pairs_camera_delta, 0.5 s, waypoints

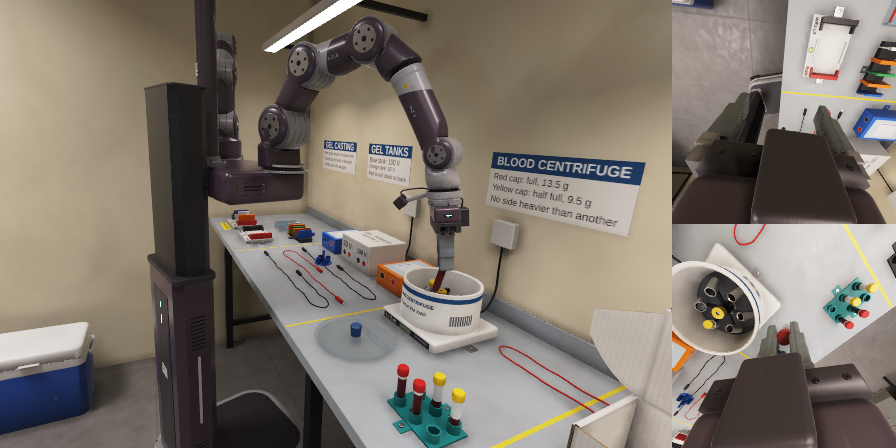R 229 81 760, 8 98 18, -15 19 -97, 18. L -447 -204 1498, -5 97 22, 93 -3 36, 94. Base. Camera 464, 5 -97 -23

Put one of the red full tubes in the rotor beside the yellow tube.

R: position x=+49 y=-12 z=+131 rotation rx=-3.2 ry=+10.2 rz=+13.7 grip=-5 | L: position x=+0 y=+0 z=+0 | base forward=+0 left=+0 turn_left=+0.0
